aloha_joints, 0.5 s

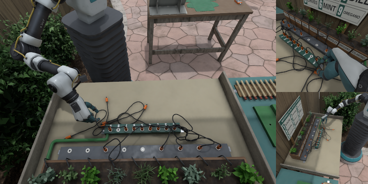R joints -9 55 107 41 -53 61, 453 -437 127, 17 38 -91, 83 -55 -7, 14, tips 15 26 124, 15 68 125, 7 43 74, -10 40 66, -21 39 60. Torso joints 455. Base. Camera 818 -522 758, -39 41 -83, 77 64 -4
[-0.159, 0.962, 1.875, 0.708, -0.928, 1.064, 0.15, 0.015, 0.026, 0.124, 0.015, 0.068, 0.125, 0.007, 0.043, 0.074, -0.010, 0.040, 0.066, -0.021, 0.039, 0.060, 0.455, 0.000, 0.000, 0.000]

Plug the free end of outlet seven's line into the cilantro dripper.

[-0.027, 0.927, 1.828, 1.149, -1.138, 0.379, 0.15, 0.015, 0.026, 0.124, 0.015, 0.068, 0.125, 0.006, 0.043, 0.075, -0.010, 0.040, 0.065, -0.021, 0.039, 0.060, 0.455, 0.000, 0.000, 0.000]
